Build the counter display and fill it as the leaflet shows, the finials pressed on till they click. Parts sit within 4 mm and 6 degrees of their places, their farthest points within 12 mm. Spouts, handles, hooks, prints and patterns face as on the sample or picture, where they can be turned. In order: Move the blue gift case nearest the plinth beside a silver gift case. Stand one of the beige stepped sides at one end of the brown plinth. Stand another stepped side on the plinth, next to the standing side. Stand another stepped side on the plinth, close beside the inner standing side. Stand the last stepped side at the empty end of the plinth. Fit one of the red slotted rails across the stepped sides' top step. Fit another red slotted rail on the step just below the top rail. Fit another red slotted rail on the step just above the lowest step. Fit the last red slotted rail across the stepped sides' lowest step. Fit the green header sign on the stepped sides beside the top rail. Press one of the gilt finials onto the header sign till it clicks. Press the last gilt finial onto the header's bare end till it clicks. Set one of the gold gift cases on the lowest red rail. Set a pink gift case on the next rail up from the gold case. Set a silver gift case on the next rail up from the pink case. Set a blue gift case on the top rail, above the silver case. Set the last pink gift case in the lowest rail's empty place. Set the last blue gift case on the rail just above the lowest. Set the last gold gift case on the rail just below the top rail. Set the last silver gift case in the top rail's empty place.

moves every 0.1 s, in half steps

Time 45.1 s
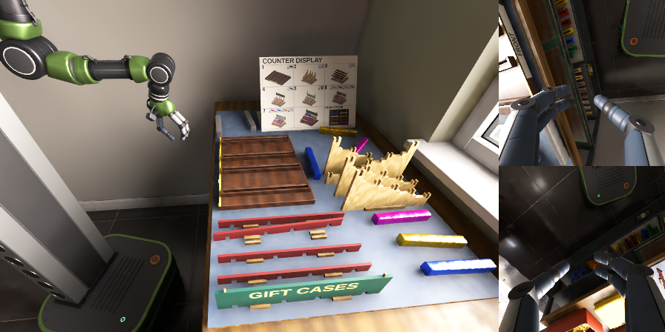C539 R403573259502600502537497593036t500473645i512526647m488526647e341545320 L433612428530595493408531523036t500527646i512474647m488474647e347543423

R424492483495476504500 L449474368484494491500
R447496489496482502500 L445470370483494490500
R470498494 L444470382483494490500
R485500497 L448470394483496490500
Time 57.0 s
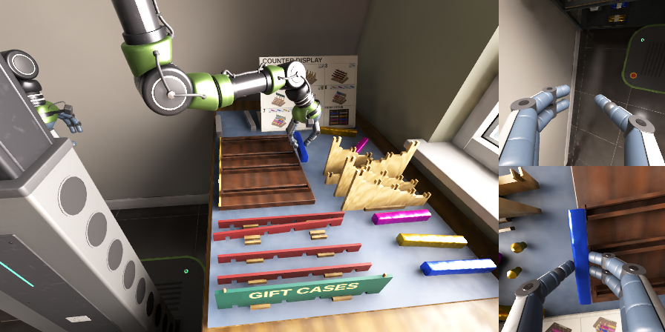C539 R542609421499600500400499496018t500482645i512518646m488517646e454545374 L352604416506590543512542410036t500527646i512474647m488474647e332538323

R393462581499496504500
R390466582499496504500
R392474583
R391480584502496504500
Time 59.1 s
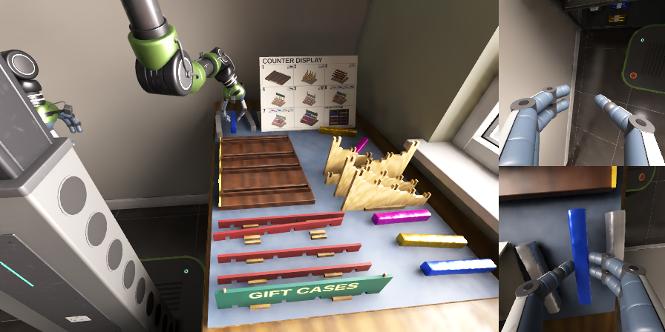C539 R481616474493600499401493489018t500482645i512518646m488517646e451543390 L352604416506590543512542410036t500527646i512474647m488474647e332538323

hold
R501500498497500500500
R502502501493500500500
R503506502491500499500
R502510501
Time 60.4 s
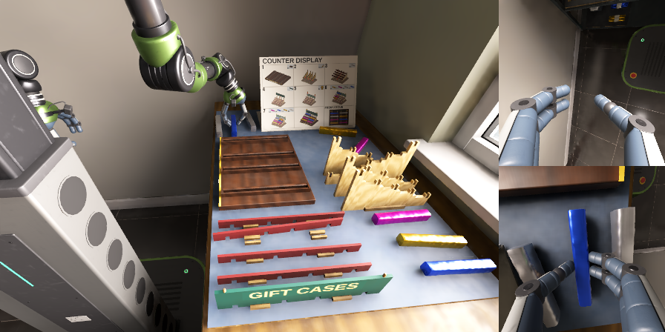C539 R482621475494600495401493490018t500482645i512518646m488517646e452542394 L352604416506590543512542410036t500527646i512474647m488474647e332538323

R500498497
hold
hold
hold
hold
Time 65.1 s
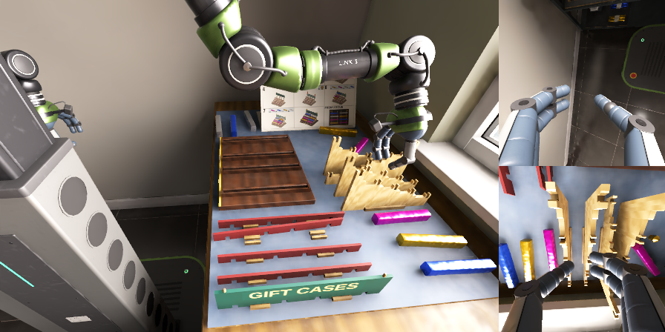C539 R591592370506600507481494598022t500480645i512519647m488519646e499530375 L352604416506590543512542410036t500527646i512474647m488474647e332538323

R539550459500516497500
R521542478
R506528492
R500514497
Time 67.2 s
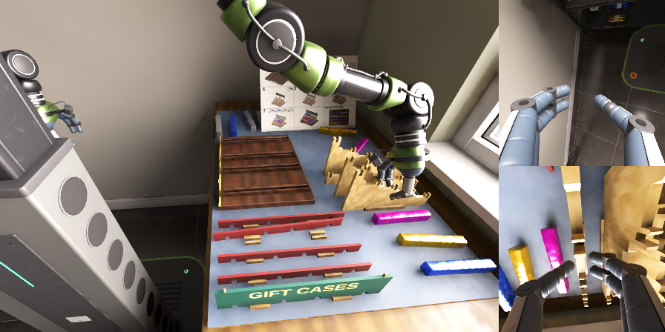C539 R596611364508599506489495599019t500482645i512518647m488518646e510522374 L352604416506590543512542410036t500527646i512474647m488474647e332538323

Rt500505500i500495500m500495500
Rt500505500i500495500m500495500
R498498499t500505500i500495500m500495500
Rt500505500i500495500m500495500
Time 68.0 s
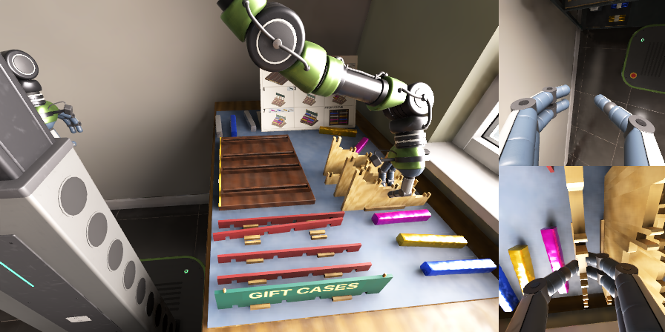C539 R596612364508599506489495599003t500490645i512510647m488510646e510522374 L352604416506590543512542410036t500527646i512474647m488474647e332538323

R498496499t500532478i500473485m500474486
R498486499i500473485m500474486
R494474498502502501500
R482458494504508501500t500530480
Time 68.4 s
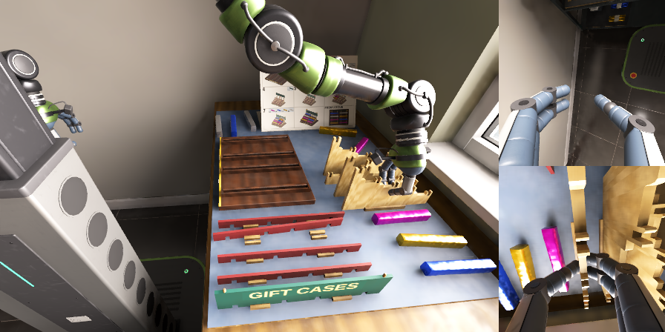C539 R596610364508599506489495599002t500491644i512510646m488510646e509522373 L352604416506590543512542410036t500527646i512474647m488474647e332538323

R467446488507516500500
R445438481513526499500
R427436478517534497500
R415438479521540498500
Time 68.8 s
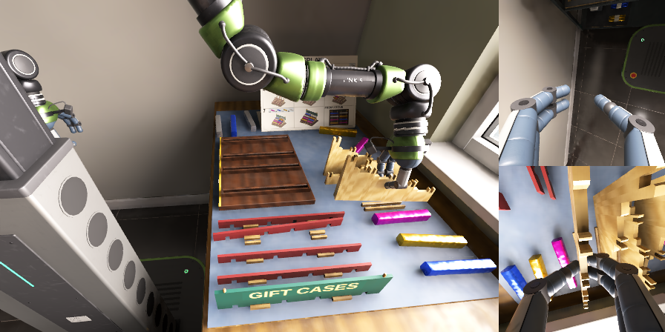C539 R588600362510599512504488599002t500491644i512510646m488510646e499530371 L352604416506590543512542410036t500527646i512474647m488474647e332538323

R411444481522542496500
R413452485522544496500
R415460491521546495500
R418468498519546494500
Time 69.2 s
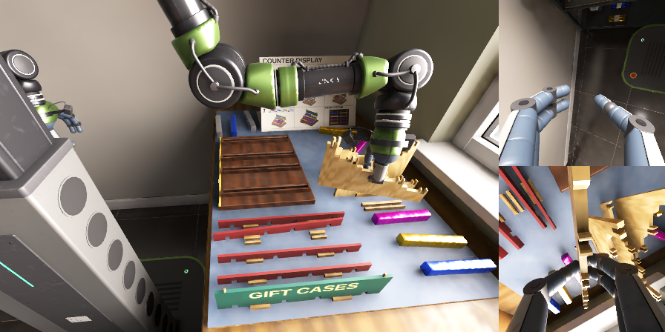C539 R574593359517596520527476593002t500491644i512510646m488510646e485538368 L352604416506590543512542410036t500527646i512474647m488474647e332538323

R422474503519546491500
R424480510519546491500
R430486516517546490500
R432492523515548489500t500530481i500472484m500473485
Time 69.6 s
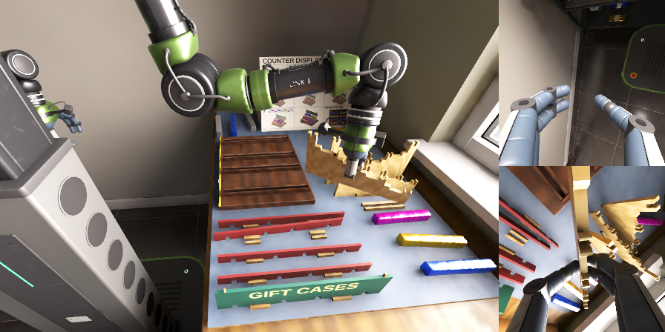C539 R564590361527593524546466582002t500491644i512510646m488510646e471542368 L352604416506590543512542410036t500527646i512474647m488474647e332538323

R433496528514548488500
R436500535513548489500
R438502539511548488500
R441506544510548490500
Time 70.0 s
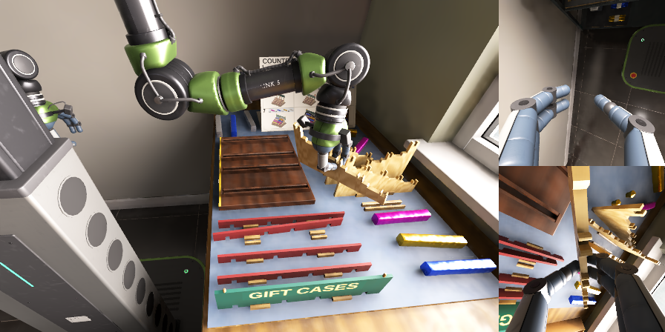C539 R554590366539590521564457564002t500491644i512510646m488510646e458545369 L352604416506590543512542410036t500527646i512474647m488474647e332538323

R445510549508548489500
R448512552507548490500
R451512556506550492500
R451512558506550492500
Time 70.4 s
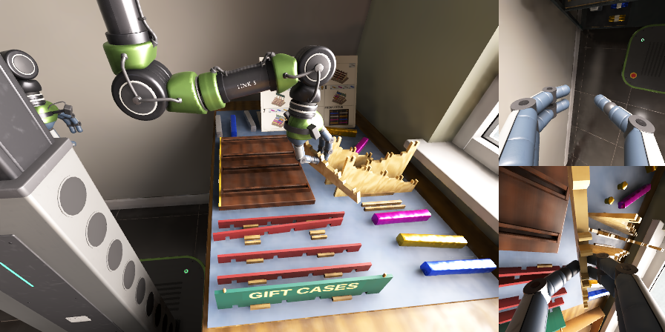C539 R545592374549586512576451543002t500491644i512510646m488510646e446546370 L352604416506590543512542410036t500527646i512474647m488474647e332538323

R454514561503550492500
R456514562502550494500
R458514563503550495500
R459512564504550498500
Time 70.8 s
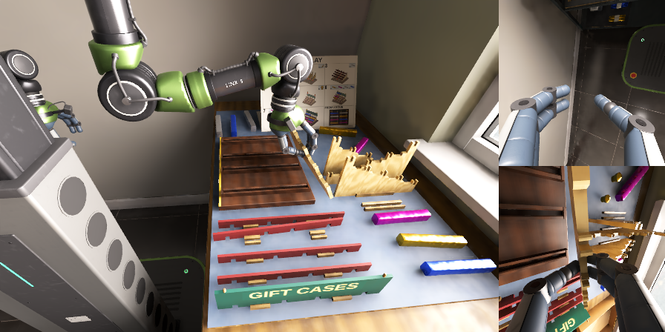C539 R538594384554584498583448520002t500491644i512510646m488510646e440545368 L352604416506590543512542410036t500527646i512474647m488474647e332538323

R460510567503552500500
R461508568502552501500
R462506567503552502500
R464506565503550502500
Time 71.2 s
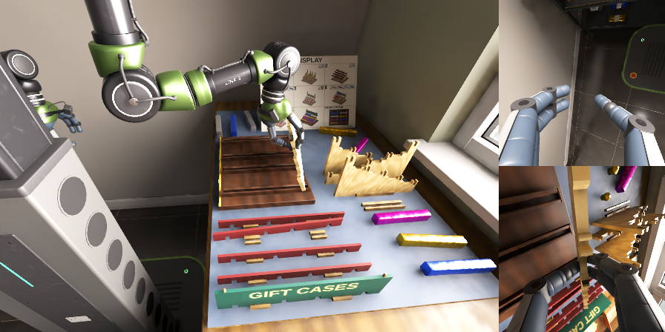C539 R531596396551584482585447492002t500491644i512510646m488510646e440545366 L352604416506590543512542410036t500527646i512474647m488474647e332538323

R466504564504550505500
R466502564505550506500
R469498564506550509500
R469496561507550510500t500529482i500471483
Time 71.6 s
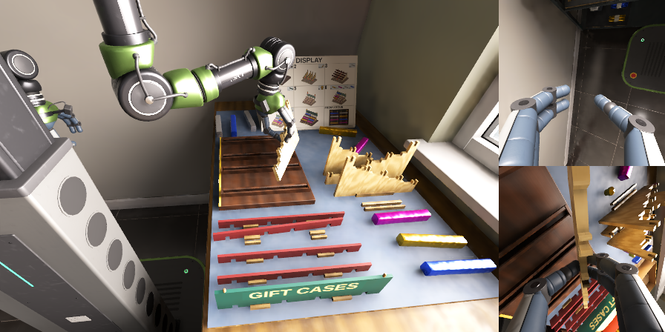C539 R526596406541586471581451467002t500491644i512510646m488510646e445545368 L352604416506590543512542410036t500527646i512474647m488474647e332538323

R472494561507550510500
R471494558509548511500
R471492558511548513500
R472490556512548514500
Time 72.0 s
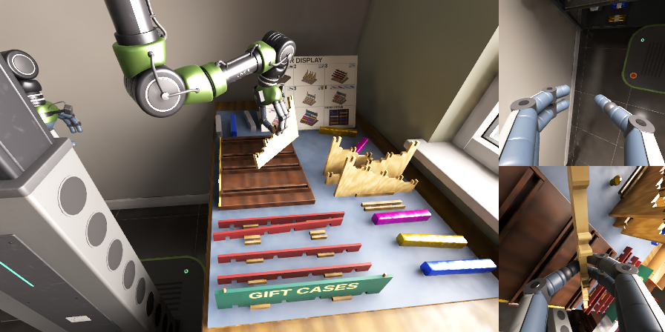C539 R521596415529589466573456447002t500491644i512510646m488510646e450545372 L352604416506590543512542410036t500527646i512474647m488474647e332538323

R473490555512548514500
R473490555514548512500
R475492553514548512500
R473492552515548510500
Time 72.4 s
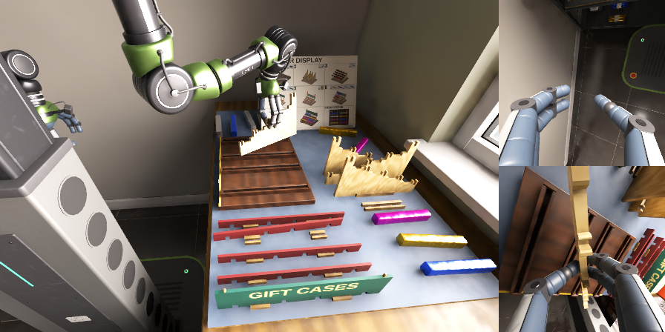C539 R516594425511594467556467424002t500491644i512510646m488510646e454545375 L352604416506590543512542410036t500527646i512474647m488474647e332538323

R476492551516548512500
R474492550517546510500
R474494550517546510500
R475498549519546508500
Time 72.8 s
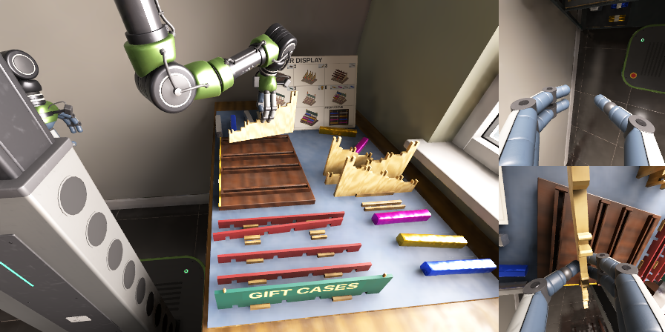C539 R512594433497597474536477409002t500491644i512510646m488510646e455545376 L352604416506590543512542410036t500527646i512474647m488474647e332538323

R475502546520546507500
R478508541517540504500
R481514533515534503500
R488522521509522501500
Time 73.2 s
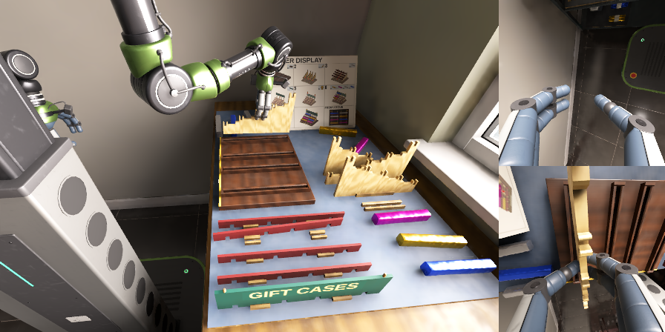C539 R508595440489598484515486402002t500491644i512510646m488510646e453545375 L352604416506590543512542410036t500527646i512474647m488474647e332538323

R493526510506512502500
R496520502
hold
R498502499
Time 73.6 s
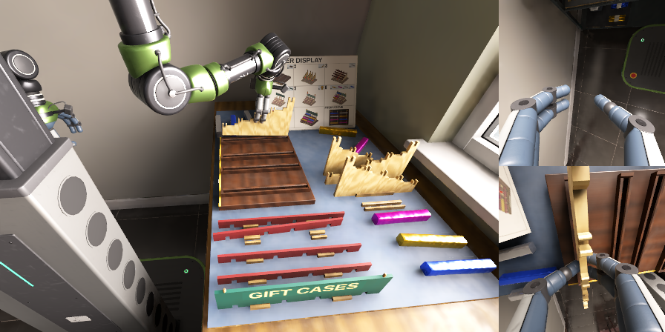C539 R508599441488598486512488401002t500491644i512510646m488510646e452545374 L352604416506590543512542410036t500527646i512474647m488474647e332538323

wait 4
R500498497
Rt500528483i500471482m500472484
hold
hold
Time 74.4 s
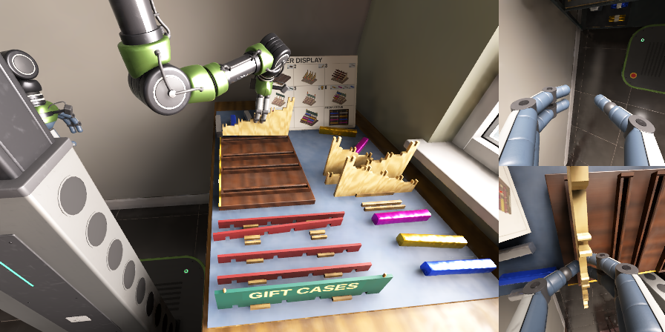C539 R508599441488598486512488401002t500491644i512510646m488510646e452545374 L352604416506590543512542410036t500527646i512474647m488474647e332538323

R500500497500500497500
R498504496
R499508494501500496500
R499512494501500496500
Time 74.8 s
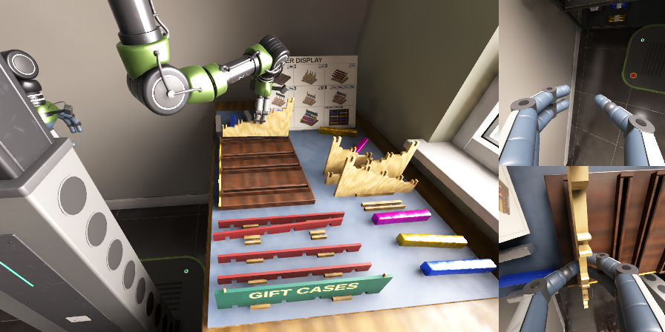C539 R507600441490599486512488401002t500491644i512510646m488510646e451545373 L352604416506590543512542410036t500527646i512474647m488474647e332538323

R498514496
R500514497
R501512498
R506512499
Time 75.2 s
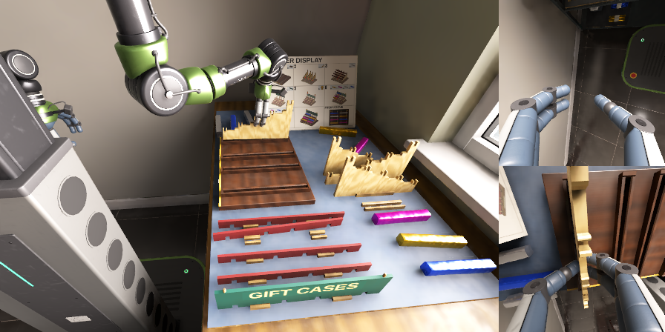C539 R507602441491599486512488401002t500491644i512510646m488510646e451545373 L352604416506590543512542410036t500527646i512474647m488474647e332538323

R506512499
R506512499
R507514500
R507518500
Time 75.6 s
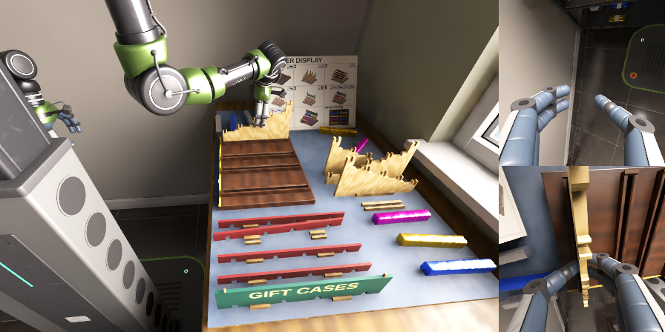C539 R507603441491599487512488401002t500491644i512510646m488510646e451545373 L351604416507590543512542410036t500527646i512474647m488474647e332538323

R506522499
R506526499t500531479i500474486m500474486
R506530499498500499500
R502532497500500497500
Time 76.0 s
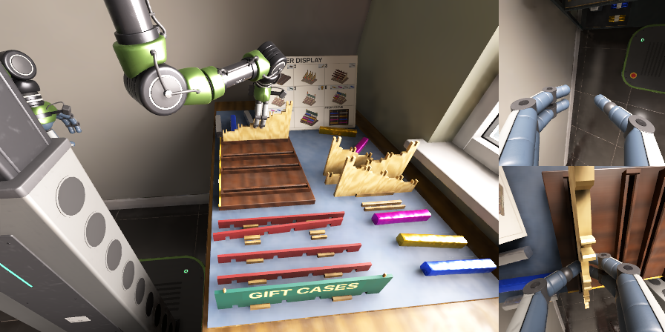C539 R507604441492599487512488401001t500494642i512512646m488512646e451545373 L351604415507590543512542410036t500527646i512474647m488474647e332538323

R501532496499500494500t500528482i500472486
R506502502500500500500
R506500502
hold
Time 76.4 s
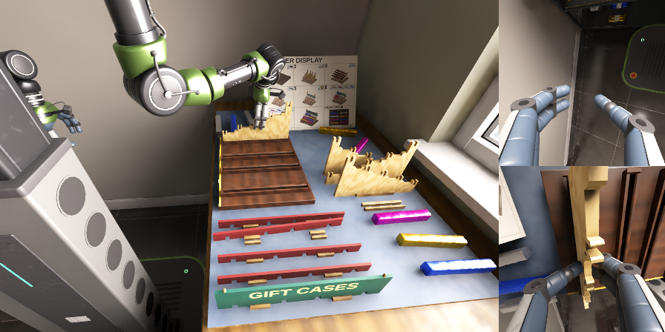C539 R507605441492599486512487402002t500495641i512513647m488513647e451546373 L351604416507590543512542410036t500527646i512474647m488474647e332539323

hold
L501500498
hold
hold
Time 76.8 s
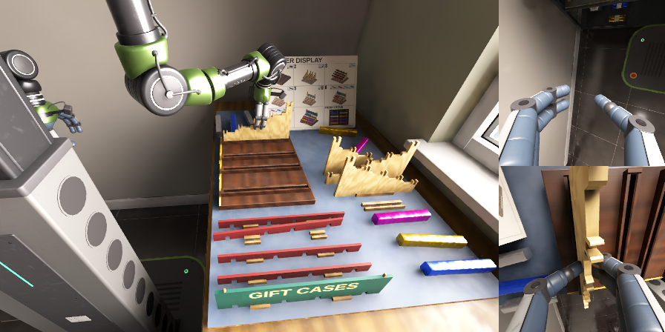C539 R508605441492599486511487401002t500495641i512513647m488513647e451545373 L352604416507590543512542410036t500527646i512474647m488474647e332539323

hold
R503496502497500500500
R501494506493500500500
hold
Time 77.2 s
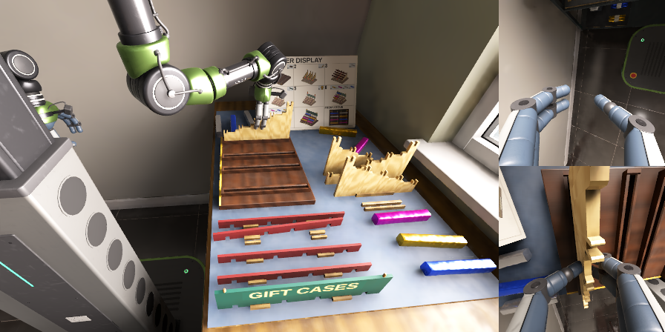C539 R508605441492598485511486402002t500495641i512513647m488513647e452545374 L352604416506590543512542410036t500527646i512474647m488474647e332538323

hold
R500498500
R500502500
R500508500
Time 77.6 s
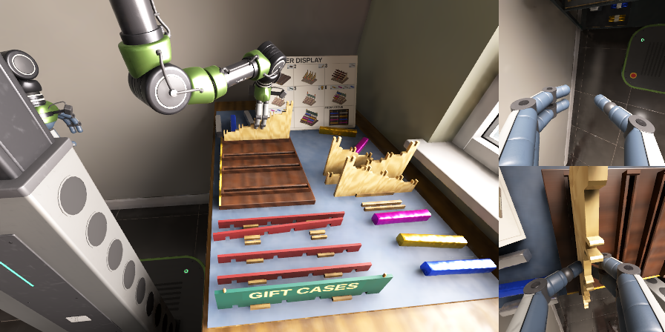C539 R508605442492598483511484402002t500495641i512513647m488513647e452545374 L352604416506590543512542410036t500527646i512474647m488474647e332538323

R503512500
R503516500
R503522500
R506524499
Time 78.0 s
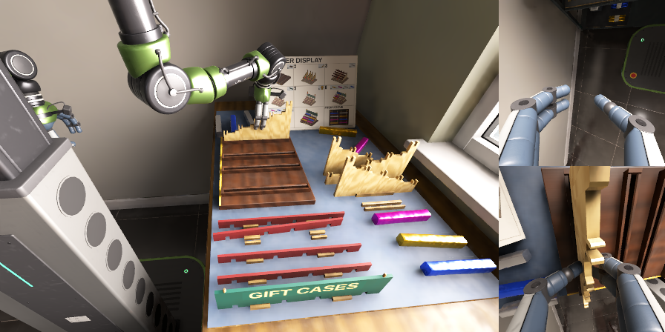C539 R508605442492598483511484402001t500495641i512514647m488513647e452545375 L351604415507590543512542410036t500527646i512474647m488474647e332538323

R507526500500498503500
R510526500
R513528499
R513528499500500503500
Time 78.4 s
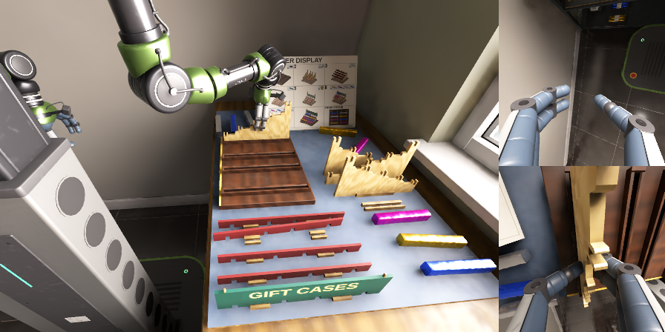C539 R508607442492598483512484402001t500496640i512514647m488514647e453545375 L351604415507590543512542410036t500527646i512474647m488474647e331538323

hold
hold
Rt500524485i500469484m500469484
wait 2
R507510500
R504498501t500523486i500470485m500471485
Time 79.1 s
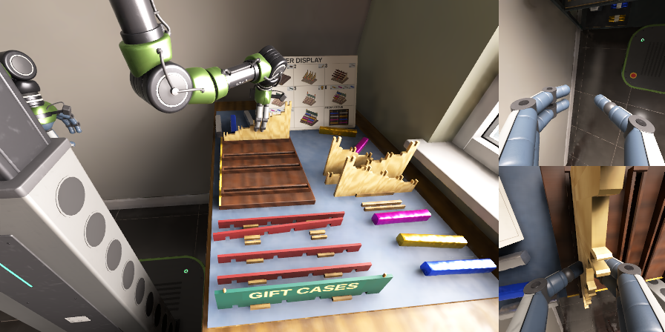C539 R508607442491598483512484402001t500496640i512514647m488514647e454545376 L351604415507590543512542410036t500527646i512474647m488474647e331538323

R504494501t500512494i500485494m500485494
R504494501t500500499i500500501m500500501
Rt500499500i500501500m500502500
Rt500498499i500502499m500502499
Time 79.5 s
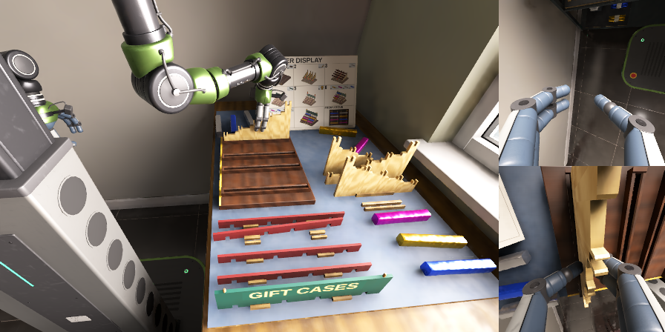C539 R508607442491598482512484402004t500494641i512516648m488516648e453545375 L352604416507590543512542410036t500527646i512474647m488474647e332539323

Rt500497500i500503499m500503499
hold
hold
Rt500496502
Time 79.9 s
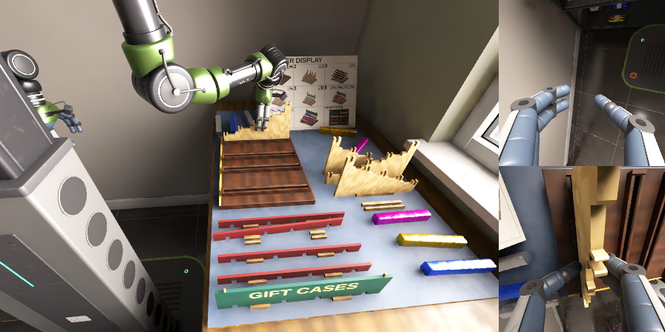C539 R509607443491598483512484402011t500491641i512519647m488519647e453545375 L352604416506590543512542410036t500527646i512474647m488474647e332538323

R498492499t500493503i500500499m500500499
R498484499t500492503i500499499m500499499
R500464497t500494503
R501444496501500498500t500496502
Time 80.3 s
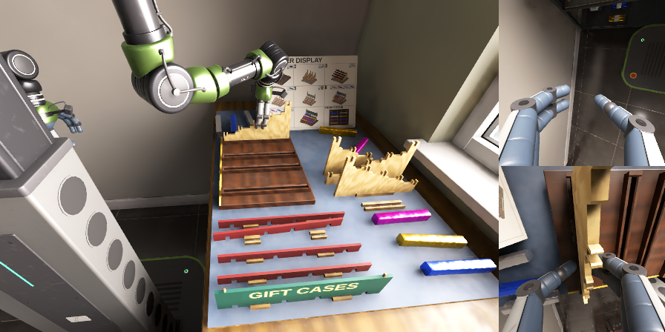C539 R509603443491598483512484402018t500483645i512518647m488518647e453545375 L352604416506590543512542410036t500527646i512474647m488474647e332538323

R509424494503502492500
R519412491505502489500
R533418492507502483500
R549434493508500481500t500498500i500501500m500501500
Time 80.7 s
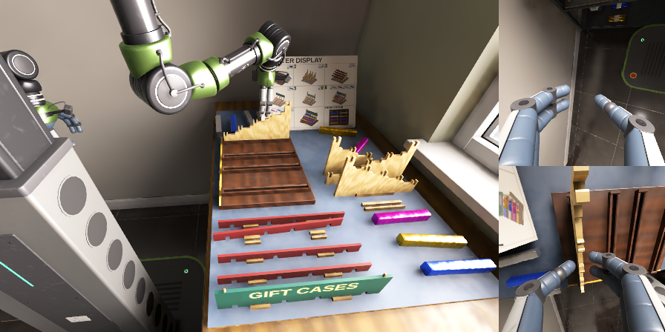C539 R511592442496599486510486402020t500482645i512518647m488518647e453545375 L352604416506590543512542410036t500527646i512474647m488474647e332538323

R554462497507498480500
R549490500506498485500
R533512502
R519524501502500494500
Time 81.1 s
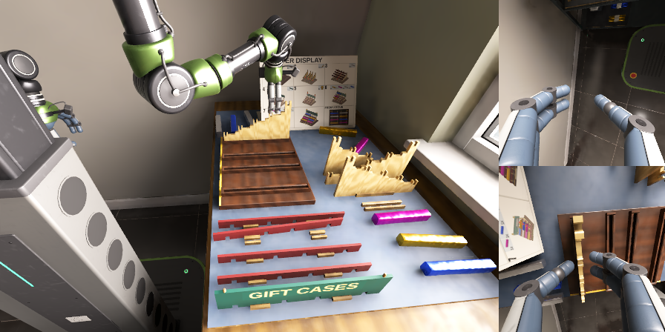C539 R520589442505599489510489401022t500480645i512519647m488519647e454545375 L352604416506590543512542410036t500527646i512474647m488474647e332538323

R507520500
R501514498
hold
hold
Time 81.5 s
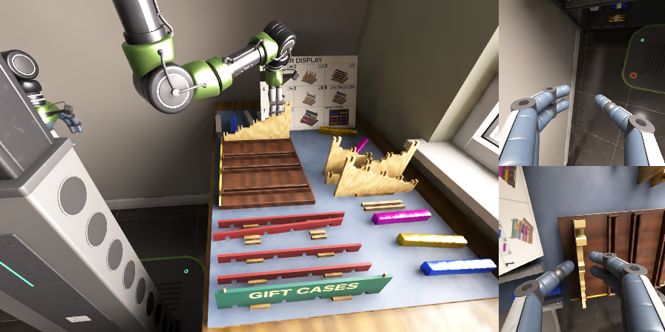C539 R520591442506599490510489401022t500480645i512519647m488519647e454545375 L352604416506590543512542410036t500527646i512474647m488474647e332538323

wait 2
R498506499
R496514499
R494526498498500499500
R493534500
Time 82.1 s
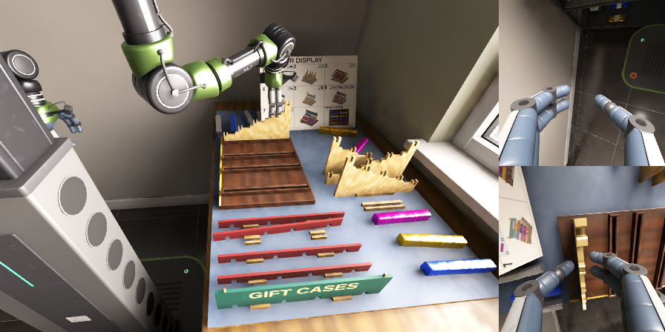C539 R520593442506599490510489401022t500480645i512519647m488519647e453545375 L352604416506590543512542410036t500527646i512474647m488474647e332538323

R494534498497500498500
R496528499
R496518499
hold
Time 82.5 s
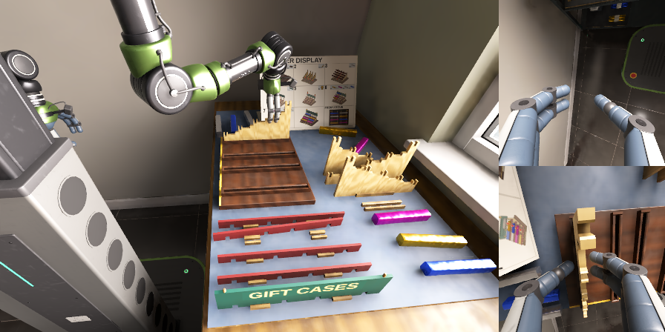C539 R520598442507599488510487401022t500480645i512519647m488519647e453545375 L352604416506590543512542410036t500527646i512474647m488474647e332538323

hold
Rt500503500i500496500m500496500
Rt500504500i500495500m500495500
Rt500504500i500495500m500495500
